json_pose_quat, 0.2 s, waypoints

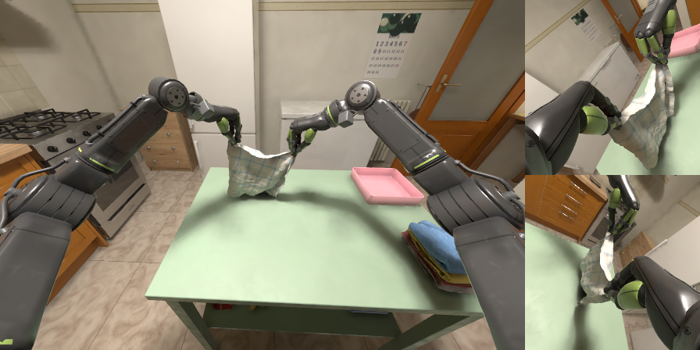R 609 -88 1045, 10 19 -98, 39 89 22, 0, tips 14 45 123, 22 49 125, 4 49 126, -13 47 122, -28 49 109. L 631 101 1074, 23 -21 -95, -71 63 -31, 0, tips 15 -39 125, 22 -51 126, 7 -50 126, -13 -47 122, -28 -49 109. Base. Camera 112 2 1309, 81 2 -58, 2 -100 0
{"right": {"position": [0.609, -0.088, 1.045], "rotation": [0.030, 0.204, 0.973, 0.105], "gripper": 0.000, "thumb": [0.014, 0.045, 0.123], "index": [0.022, 0.049, 0.125], "middle": [0.004, 0.049, 0.126], "ring": [-0.013, 0.047, 0.122], "little": [-0.028, 0.049, 0.109]}, "left": {"position": [0.631, 0.101, 1.074], "rotation": [0.062, -0.404, 0.901, -0.142], "gripper": 0.000, "thumb": [0.015, -0.039, 0.125], "index": [0.022, -0.051, 0.126], "middle": [0.007, -0.050, 0.126], "ring": [-0.013, -0.047, 0.122], "little": [-0.028, -0.049, 0.109]}, "base": [0.000, 0.000, 0.000]}

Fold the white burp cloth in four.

{"right": {"position": [0.596, -0.095, 1.071], "rotation": [0.022, 0.149, 0.982, 0.115], "thumb": [0.021, 0.081, 0.101], "index": [0.018, 0.026, 0.113], "middle": [0.006, 0.035, 0.118], "ring": [-0.013, 0.048, 0.122]}, "left": {"position": [0.611, 0.100, 1.089], "rotation": [0.061, -0.412, 0.899, -0.136], "thumb": [0.021, -0.083, 0.100], "index": [0.019, -0.026, 0.113], "middle": [0.005, -0.038, 0.119], "little": [-0.027, -0.049, 0.109]}}
